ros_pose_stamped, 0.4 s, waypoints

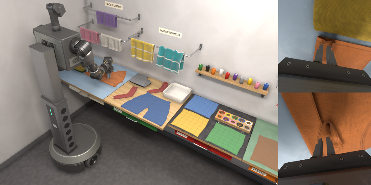R 524 -78 821, 0 0 -100, 100 0 0, 12. L 478 200 821, 0 0 -100, 100 0 0, 12. Base. Camera -948 -1467 2112, 67 45 -60, 58 -82 3
right_pose: {position: {x: 0.5236, y: -0.0776, z: 0.8214}, orientation: {x: 0.706, y: 0.708, z: 0.002, w: 0.000}}
right_gripper: {position: 0.0124}
left_pose: {position: {x: 0.4781, y: 0.2005, z: 0.8207}, orientation: {x: 0.707, y: 0.707, z: 0.000, w: 0.002}}
left_gripper: {position: 0.0119}
base: {forward: 0.0000, left: 0.0000, turn_left: 0.000}

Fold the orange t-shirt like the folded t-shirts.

right_pose: {position: {x: 0.5440, y: -0.0808, z: 0.8038}, orientation: {x: 0.706, y: 0.708, z: 0.015, w: 0.013}}
left_pose: {position: {x: 0.4889, y: 0.1995, z: 0.8038}, orientation: {x: 0.709, y: 0.705, z: -0.002, w: 0.000}}
